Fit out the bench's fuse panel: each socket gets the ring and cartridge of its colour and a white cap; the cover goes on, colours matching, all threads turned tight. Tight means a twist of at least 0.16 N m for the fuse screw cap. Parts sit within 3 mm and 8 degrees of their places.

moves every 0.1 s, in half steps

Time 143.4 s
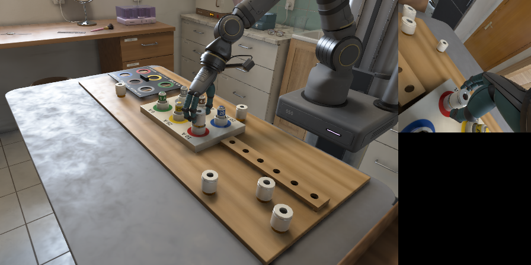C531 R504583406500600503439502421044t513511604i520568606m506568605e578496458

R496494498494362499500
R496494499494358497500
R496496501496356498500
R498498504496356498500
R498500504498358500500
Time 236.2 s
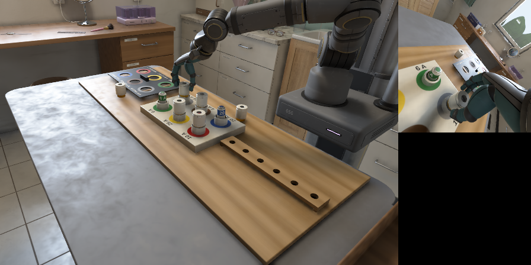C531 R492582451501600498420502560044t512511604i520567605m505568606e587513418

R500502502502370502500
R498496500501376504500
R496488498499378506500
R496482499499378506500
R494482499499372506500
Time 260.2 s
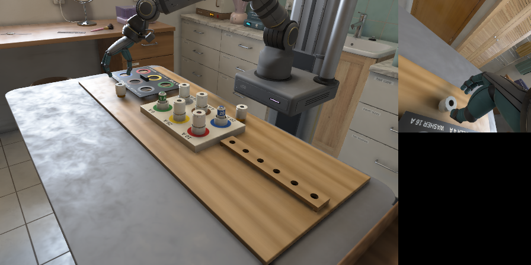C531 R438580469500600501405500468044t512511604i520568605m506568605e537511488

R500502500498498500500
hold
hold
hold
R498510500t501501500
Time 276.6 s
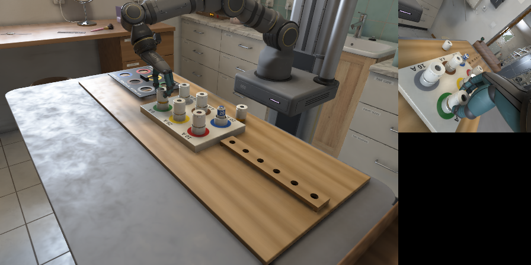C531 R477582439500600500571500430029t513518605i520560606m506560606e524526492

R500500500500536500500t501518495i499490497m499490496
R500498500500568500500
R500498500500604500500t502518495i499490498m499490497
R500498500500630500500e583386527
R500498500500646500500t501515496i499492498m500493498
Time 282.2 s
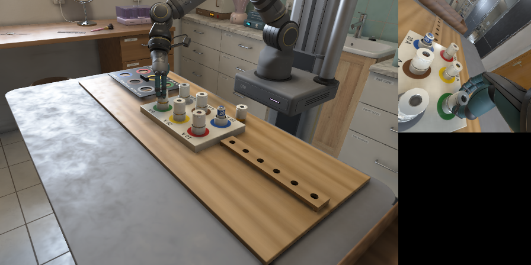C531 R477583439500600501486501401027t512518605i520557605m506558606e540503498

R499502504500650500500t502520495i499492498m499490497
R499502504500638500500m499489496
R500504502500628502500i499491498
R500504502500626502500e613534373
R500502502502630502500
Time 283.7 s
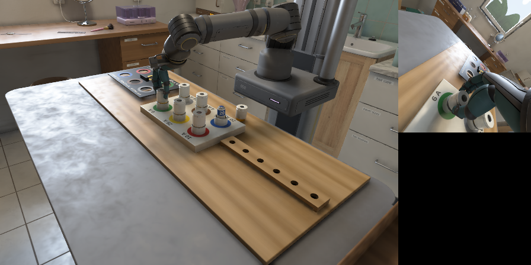C531 R476583439499600500450500587029t512517605i520559605m505559606e560533457

R502500500500482498500t501498500i500502500m500502500
R500500500500450498500t501496500i500504500m500504500
R500498500500410500500t500493500i500508500m500508500
R500498502500380500500t500495500e588418521
R502500502500360500500
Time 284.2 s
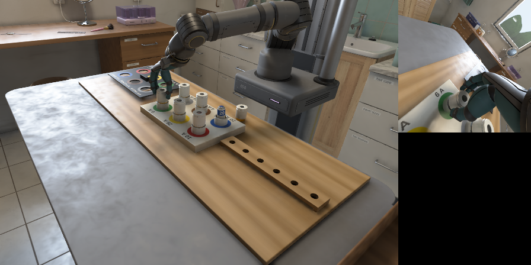C531 R476583439500600500424501565042t513511605i520566605m506567606e568527458

R501502504500350500500
R499502504500350502500
R499502504500354502500
R500500500498362504500
R500492498498370504500
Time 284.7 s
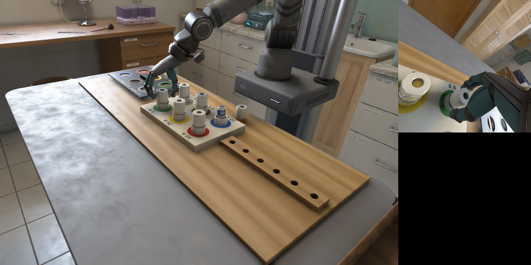C531 R477585440503600501403503474045t513510605i520568605m506568606e565503477

R498486498497376506500
R496482498497372506500
R494484499496362503500e403512580
R492486499494352501500
R494490499494346499500
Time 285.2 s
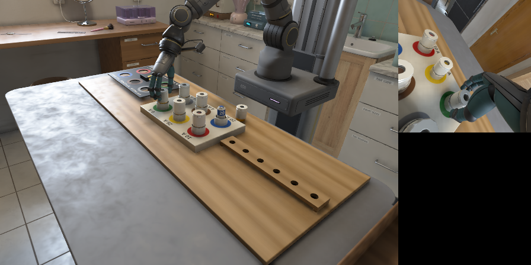C531 R477583439500600503457503410045t513510605i520568605m506568606e546499497

R494494499494344497500
R496498501496344498500t500502500i500499500m500498500
R495500505496354498500t500506500i500495500m500495500
R497502508498372498500m500494500
R499502508498408498500t500505500i500495500m500494500
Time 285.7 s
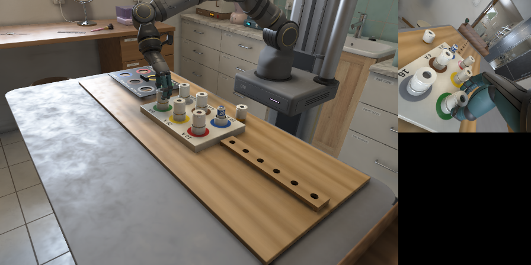C531 R477582438499600500553500415037t513514605i520564605m505564606e527517495

R499502506500446498500t499504500i500495500m500494500
R501500504t499504500i500495500m500494500
Rt500504500i500495500m500494500
Rt500501500i500499500m500498500
Rt501508498i499496499m500496498
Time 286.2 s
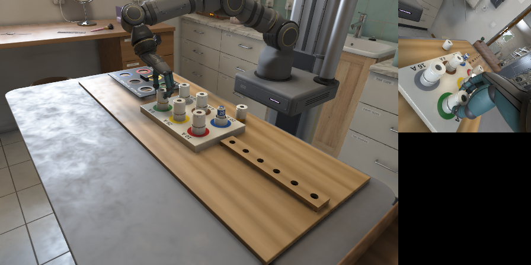C531 R477583439500600500571500430029t513518605i520560606m505559606e523526493

Rt501515496i499493498m500493496
R500500502500520500500t502520495i499491498m500490496
R500498500500548500500t502518495i499491498
R500498500500586500500t502519495i498490498m499490497
R500498500500616500500
R500498500500636500500
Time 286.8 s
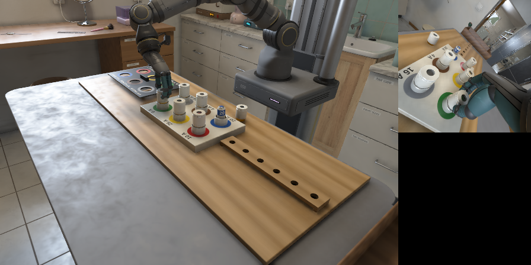C531 R477583439500600500543500410026t512519604i520558605m505558605e528515497

R500500502500644500500
R500500502500648500500
R500500502500648500500
R500500502502644500500
R500502502500636500500e599474434
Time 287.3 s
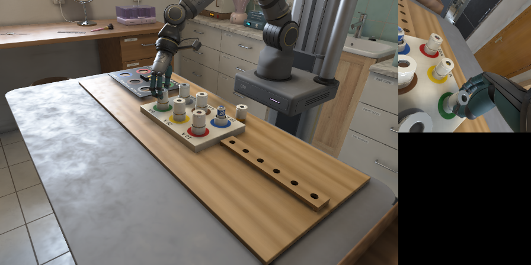C531 R477583439501600501451501413026t512519604i520558605m504558605e546499498

R500502502500624502500
R500500502500610502500
R500500502500598502500
R500500500502590502500
R500500500502586502500
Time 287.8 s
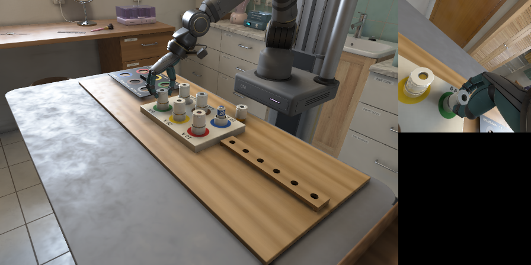C531 R477583439502600499405501469026t512520604i520559605m505558605e563501480

R500498500504584502500
R500498500504584502500
R500500502504586502500
R500500502504582501500t507518495m500489496
R500500502504566501500
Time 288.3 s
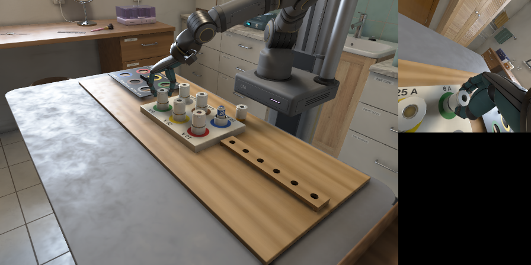C531 R477583439500600499403500523026t507520604i520558605m505559606e572514464

R500500502502550500500
R500500502502538500500t511519495
R500500502502532500500e494536481
R502500502502530500500t512519495
R502500502500530500500
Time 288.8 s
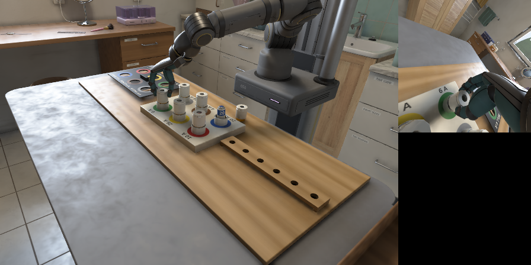C531 R477583439500600500412500547025t507520604i521558605m506559605e572522460

R500498502500494500500t513519495
hold
hold
hold
hold
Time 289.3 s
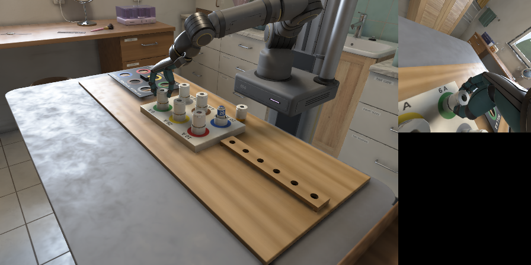C531 R477583439500600500411500546026t510520604i521558605m505559605e572522460

Rt506511498i499495499m500494498
Rt500501500i500499500m500499500
Rt500499500i500501500m500501500
Rt500499500i500502500m500501500
Rt500498500i500502500m500502500
Rt500498500i500503500m500502500
Rt501493500i499508500m500507500
Rt502495500i499506500m500505500
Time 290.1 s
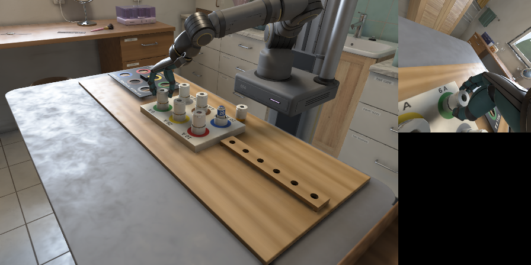C531 R477583439500600500411500546035t510515604i521563606m506563606e572522460

hold
Rt502499500m500501499
hold
Re491482511
Re483468520
Re476460527
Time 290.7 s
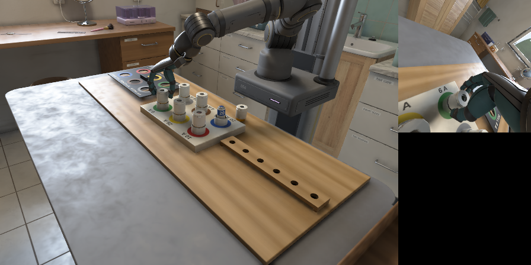C531 R477583439500600500411500547042t512512604i520567606m506567605e571520461

R498490500t500499500i500501499m500501500e476458529
R498474500e482462528
R514456500500494500500i500501500e504460529
R549448498500486500500
R589452495500476500500
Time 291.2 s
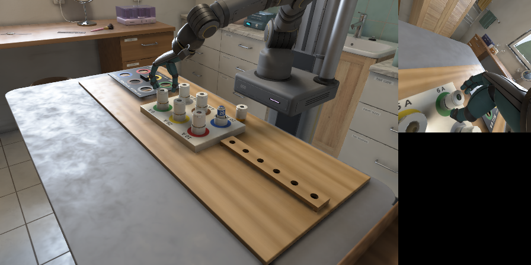C531 R480577439499600500410499543044t512511604i520568605m506568605e570512466

R624468494500468500500
R644486492500462498500
R654500493500462498500
R658506494500462498500
R660506492500462498500
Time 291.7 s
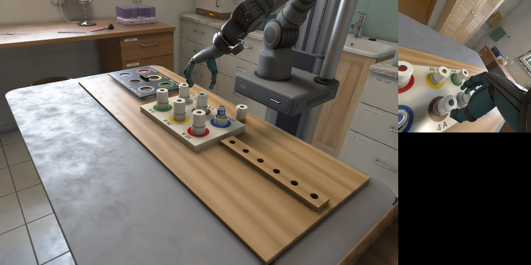C531 R508574437499600500402499520044t512511604i520568606m506568605e588500480

R658508492502462498500
R652512493502462498500
R632522495502466498500
R595532496500474498500
R557532497500482498500
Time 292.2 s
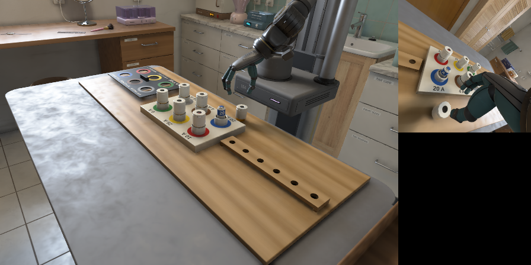C531 R533578435500600500400500498044t512511604i520568606m506568605e600495495

R526524499
hold
hold
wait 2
R498510500t500501500i500499500m500499500
R498522500
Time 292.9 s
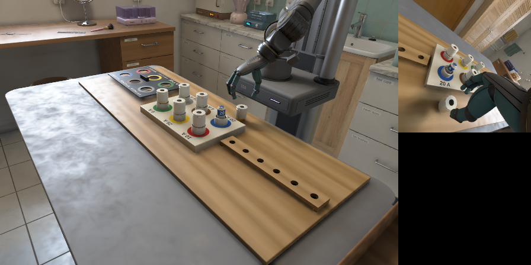C531 R536580435500600500400500495044t512511604i520568606m506568605e601496496

R500534498
R500542498
R498546500
R498544500t500503500i500497500m500498500
R498534500t500505500i500495500m500495500
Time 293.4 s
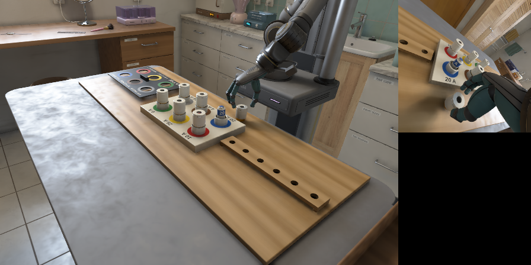C531 R536587435500600500400500495042t512512604i520567606m506567605e602498491

R498524500i500495500
Rt500504500i500494500m500496500
R498506502t500504500i500494500m500496500
Rt500504500i500494500m500496500
Rt500499500i500499500m500496500
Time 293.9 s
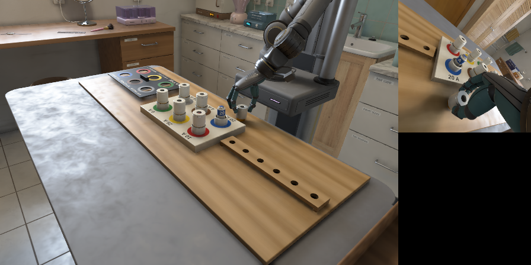C531 R536591435500600500400500495029t512517605i521559606m506560605e603500489

Rt501503499i499497499m500499500
Rt501511498i499494499m500497499
Rt502519496i499491498m499494498
Rt502520495i499490498m499493498
Rt502520495i498489497m500491497
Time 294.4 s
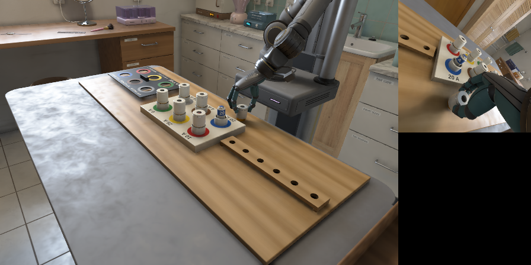C531 R536591435500600500400500495026t513519604i521558606m505559605e603500489

Rm500491497
hold
hold
hold
R496480499500490500500
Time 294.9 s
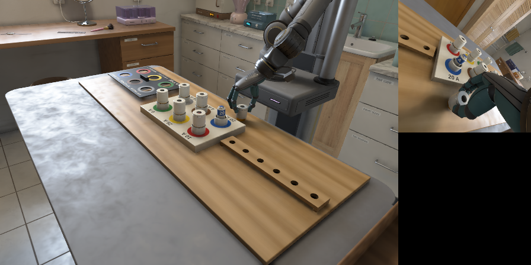C531 R536591435500600500400500495026t513519604i520557606m505559605e603500489

R493460495500476500500
R486436484500450500500
R478424471500424500500
R467424459500406500500
R460432453500396500500
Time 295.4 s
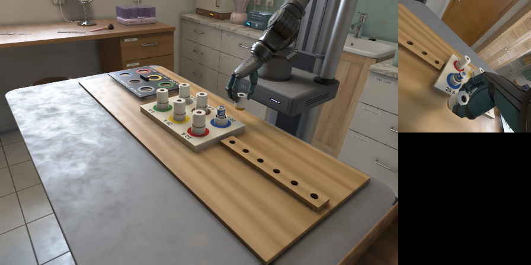C531 R533579430500600501410501456026t513519604i520557606m505559605e593492499

R458446452500402500500
R461454457498412500500
R465460461498422502500
R468464464498424502500
R468468466498422502500
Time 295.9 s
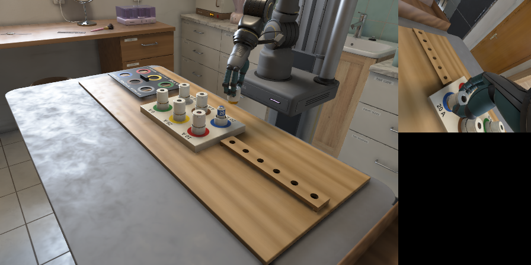C531 R526571422500600502447501415026t513519604i520557606m505559605e576489504

R468472468498416500500e466510463
R470472470496406499500
R471472472496396499500
R476474479496390499500t501519495i499489497
R480476485496386499500
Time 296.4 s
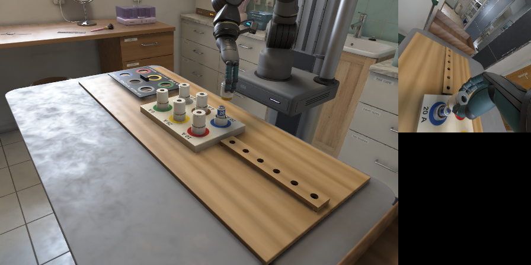C531 R521566417500600501508501400026t512519604i520557606m505559605e569492495

R482482496496386498500
R486486502498388498500
R489496509498388498500
R494504513498388500500
R496514514500388500500e441568440
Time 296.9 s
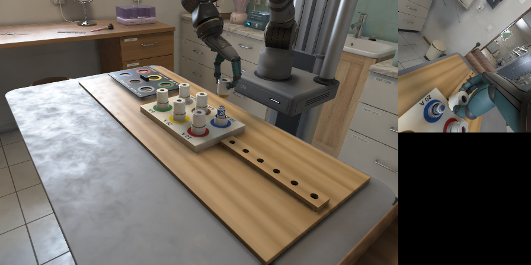C531 R519565417499600500573500432026t512519604i520557606m505559605e557501483

R498520512500388500500e447574439
R499526508500392498500
R499528506500400498500
R498528504500420498500
R499526504500442500500
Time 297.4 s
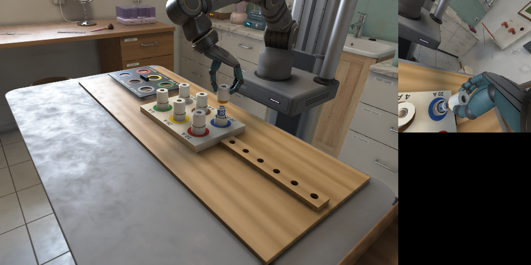C531 R519570418500600500600500491026t512519604i520557606m505559605e548515473

R500518502500466500500
hold
hold
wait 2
R498498502
R496502503
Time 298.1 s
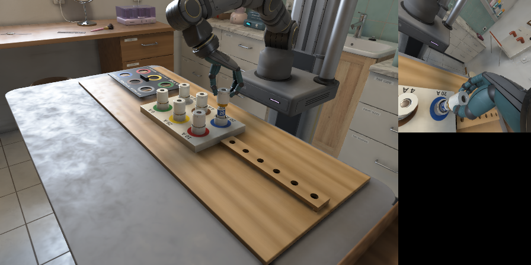C531 R519572418500600500600500502026t512519604i520557606m505559605e546519471

R493504505
R495508505
R496510503
R498512502
R500514502
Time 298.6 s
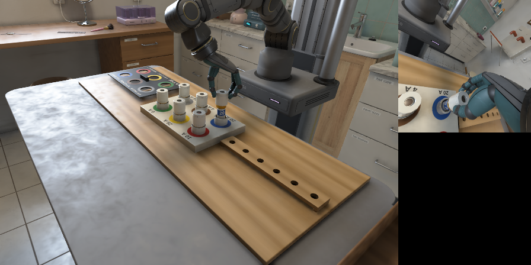C531 R518574419500600500600500502026t512519604i520557606m505559605e546519471

R500514502
R500514502t503520495
R500514500
R502514500
R502514500
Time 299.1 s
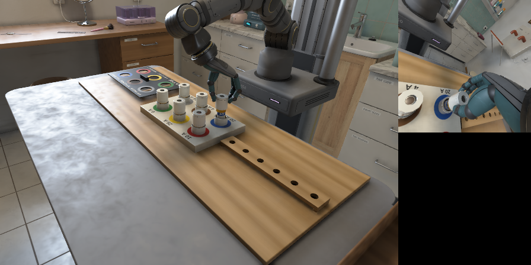C531 R518577419500600500600500502026t512519605i520557606m505559605e546519471

R502512502
R502512502
R502514502
R502514502
R500514502
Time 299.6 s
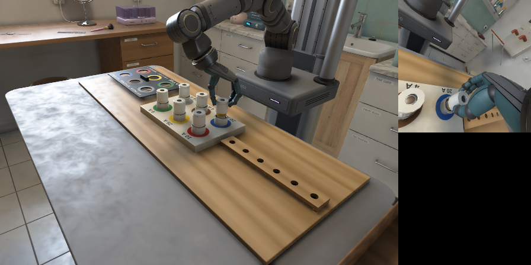C531 R519579419500600500600500502026t512519605i520557606m505559605e546519471

R500514502
R500512502
hold
hold
hold
R500504500500530500500
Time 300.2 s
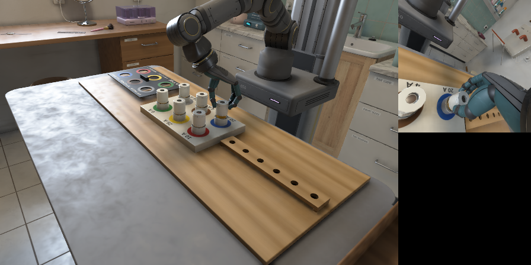C531 R519581419500600500600500502026t512519605i520557605m505559605e546520470

R498502500500562500500
R498502500500602500500e534430537
R498502500500628500500
R498502500500646500500
R498502502500656498500
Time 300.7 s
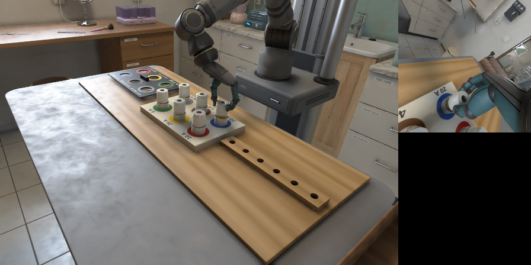C531 R519581419499600500578501437026t512519605i521557605m505559605e552508477

R498502502500658498500
R498502502500658498500
R498504504500658500500e580444565
R496504503500656500500
R497504506500646500500
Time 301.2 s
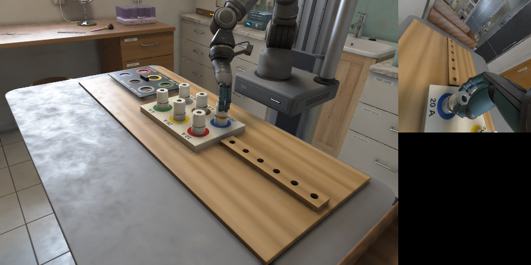C531 R519581419500600501485501401026t512520604i521558606m505559605e567494490

R495506505500634500500
R496508503500626502500e621522455
R496508503500628502500t503517495i497487497m499488497e664564412
R496502501499634504500t502518495i498487497m499490498
R498498502501642506500
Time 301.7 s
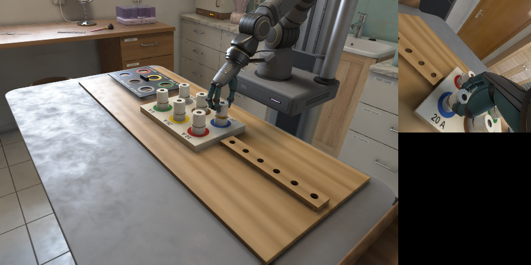C531 R519582419503600500415503448026t515521604i521559606m505559605e590499482

R498498500501650506500
R498498500501654504500
R498500500503656504500
R500502502504658502500
R499502504506654503500
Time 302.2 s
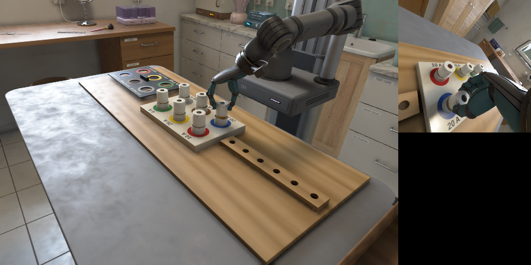C531 R519581418501600498410502544026t512520605i521557606m505559606e604529462

R499502504506642501500t503519494i498490497e392570442
R499502504506618501500t502514496i498493498m500494497
R499502504504582501500t501504499i499498499m500498499
R500502502502548500500t500499500i500501500m500501500
Rt500499500i500501500m500501500
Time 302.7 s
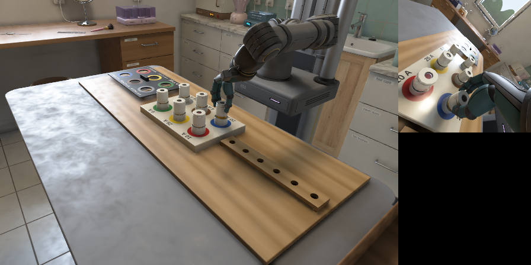C531 R519581419499600500455500589029t512518605i521559606m505560605e587538454

R500500502500502498500t500499500i500502500m500502500
R498500502500472498500t500498500i500502500m500503500
R498500502500440500500t500494500i500507500m500506500
R500500502500406500500t500492500i500509500m500507500e595476530
R500498502500380500500t500494500i499507500
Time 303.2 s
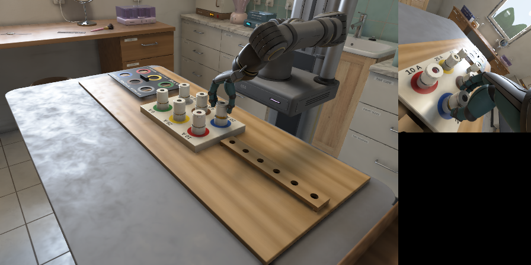C531 R519582418501600499431501572042t512511605i521567606m505567605e593537456

R500498502500366500500t500498500
R500498502500360502500
R500498502500358502500e547396575
R500500502499356504500
R498502504500356502500
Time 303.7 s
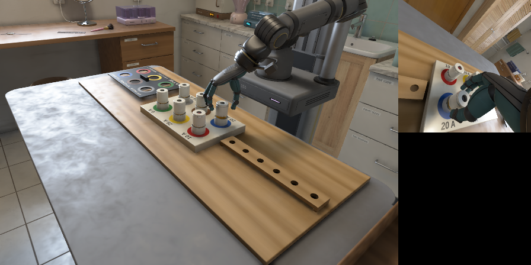C531 R519582418502600500401502488045t512511605i520568606m505569605e606521468

R498502504500360502500
R498502504500368502500
R498496500498378504500
R498490498496382503500e345430593
R496482498494384503500
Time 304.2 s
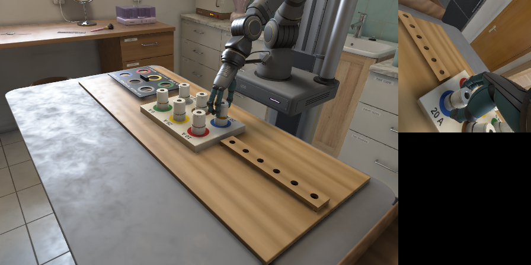C531 R519584419501600502443503418045t512511605i520568606m505569605e580495487

R497482496494380503500
R497486496494372501500
R497492496496364499500
R496496498496358498500
R496498499498356498500e427558436
